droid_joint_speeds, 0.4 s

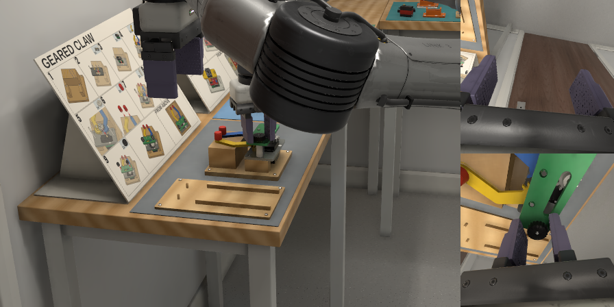R joints 96 30 -107 105 -89 75 134, 493 -100 86, 0 0 -100, -86 -51 0, 31. L joints 109 53 -88 102 105 -104 51, 499 292 315, 0 0 -100, 0 100 0, 94. Torso joints 314. Camera 148 1203 605, 27 -88 -38, -96 -28 -4

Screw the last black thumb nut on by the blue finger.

[0.08, 0.02, -0.01, 0.00, 0.08, 0.02, -0.27, 0.67, -0.01, 0.00, 0.00, 0.00, -0.01, 0.01, 0.00, 0.00, 0.005]
